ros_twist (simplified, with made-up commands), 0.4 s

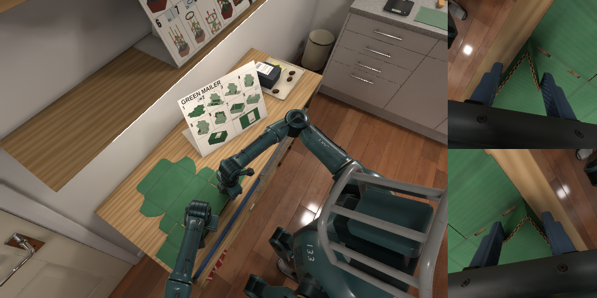R 448 -52 909, 1 0 -100, -92 39 0, 52. L 448 120 909, 0 -1 -100, 93 38 -1, 52. Base. Camera 247 281 1863, 30 -44 -85, -83 -55 0

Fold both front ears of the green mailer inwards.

right_twist: {linear: {x: -0.001, y: -0.042, z: 0.018}, angular: {x: 0.29, y: 0.41, z: -0.64}}
right_gripper: {position: 0.065}
left_twist: {linear: {x: -0.001, y: 0.041, z: 0.020}, angular: {x: -0.28, y: 0.42, z: 0.64}}
left_gripper: {position: 0.065}
cmd_vel: {linear: {x: 0.000, y: 0.000}, angular: {z: 0.000}}
